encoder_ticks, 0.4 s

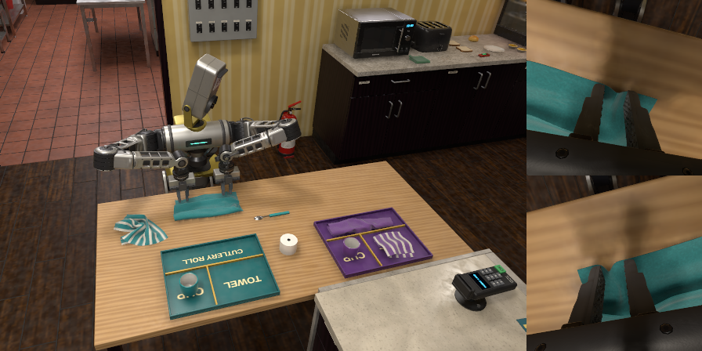R joints 111 37 -105 140 -81 76 -80, 258 -104 13, 0 0 -100, 0 100 0, 22. L joints 118 32 -110 139 102 -70 101, 256 94 13, 0 0 -100, 0 100 0, 22. Torso joints 289. Base. Camera 1707 -229 1178, -77 26 -58, 29 95 4
3311,2464,857,3638,1132,2915,1136,22,3387,2413,791,3629,3211,1255,3192,22,289,0,0,2048

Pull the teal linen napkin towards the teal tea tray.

3307,2448,858,3633,1128,2913,1146,12,3383,2397,793,3620,3211,1256,3198,12,288,0,0,2048
